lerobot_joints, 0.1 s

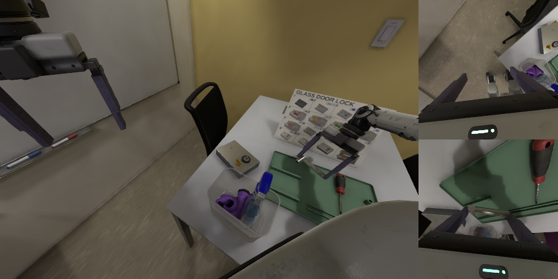R joints 54 83 -78 50 -51 92 47, 311 -587 103, -1 55 -83, -100 -5 -1, 114. L joints 128 25 -105 83 -57 97 -125, 465 121 407, 0 0 -100, 0 -100 0, 128. Torso joints 374. Base. Head -23 43. Camera 147 -33 598, 67 -29 -68, -39 -92 0
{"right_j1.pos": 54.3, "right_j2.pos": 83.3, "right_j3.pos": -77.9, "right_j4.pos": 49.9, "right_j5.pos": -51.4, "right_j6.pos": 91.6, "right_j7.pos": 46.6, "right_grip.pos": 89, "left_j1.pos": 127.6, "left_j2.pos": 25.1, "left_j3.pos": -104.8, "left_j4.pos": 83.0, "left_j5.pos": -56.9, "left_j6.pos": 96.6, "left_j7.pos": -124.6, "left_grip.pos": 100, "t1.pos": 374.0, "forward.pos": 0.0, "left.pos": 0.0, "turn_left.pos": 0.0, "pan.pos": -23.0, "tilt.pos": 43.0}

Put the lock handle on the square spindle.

{"right_j1.pos": 67.5, "right_j2.pos": 81.4, "right_j3.pos": -82.8, "right_j4.pos": 60.8, "right_j5.pos": -67.3, "right_j6.pos": 93.4, "right_j7.pos": 42.1, "right_grip.pos": 78, "left_j1.pos": 127.8, "left_j2.pos": 25.1, "left_j3.pos": -104.7, "left_j4.pos": 82.6, "left_j5.pos": -56.8, "left_j6.pos": 96.9, "left_j7.pos": -124.8, "left_grip.pos": 100, "t1.pos": 371.0, "forward.pos": 0.0, "left.pos": 0.0, "turn_left.pos": 0.0, "pan.pos": -22.9, "tilt.pos": 43.0}
